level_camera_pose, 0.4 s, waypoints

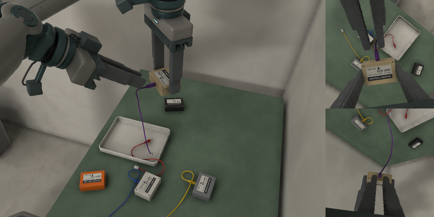R -59 400 496, 69 65 34, -44 0 90, 14. L 7 425 529, 0 100 0, -44 0 90, 70. Camera 758, 0 70 71, 100 0 0
R485600374569565534456500590014 L502606382500600500456500590070

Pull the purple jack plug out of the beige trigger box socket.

R485600374569564534456500590014 L502606382500600500456500590059
